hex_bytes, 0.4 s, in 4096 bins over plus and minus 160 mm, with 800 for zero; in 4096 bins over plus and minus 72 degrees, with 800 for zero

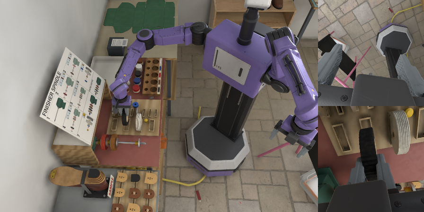R -234 1196 798, -1 100 -5, 100 1 -5, 22. L 420 854 422, 0 100 0, -73 0 69, 94. Camera 1347, -3 82 57, 100 4 0

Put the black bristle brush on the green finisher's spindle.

5E5B596EA7FE73C800E6C800800800800800800000
